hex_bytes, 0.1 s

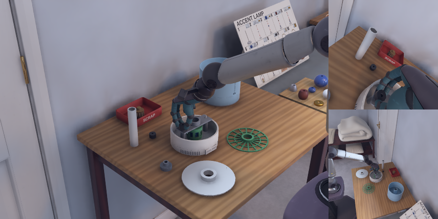R 42 771 1187, -3 100 -3, -64 1 76, 16, tips 15 31 124, 24 62 125, 6 61 125, -10 42 56, -22 42 51. Base. Camera 867, -1 52 86, 100 2 0

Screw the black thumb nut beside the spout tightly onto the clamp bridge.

8008008007F780CA15FD3800800800800800800800800800800800800800800800800800800
